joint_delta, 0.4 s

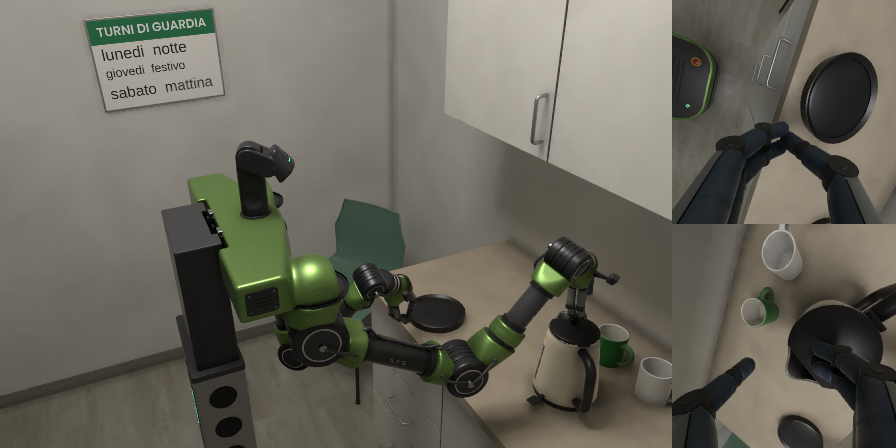R joints 9 55 89 -150 89 -27, 770 -253 1156, 33 8 -94, -80 -50 -32, 63, tips 0 -40 145, 12 39 147, -12 40 146. L joints -38 6 140 135 98 24, 456 81 990, 32 12 -94, 91 23 34, 0, tips 0 5 144, 12 -4 146, -12 -4 146. Torso joints 539. Camera -196 -1128 2007, 31 83 -46, 93 -37 -5

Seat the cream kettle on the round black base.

R545427643545497417501t500500500i500500500m500500500 L499500501499501500501t500500500i500501499m500501499
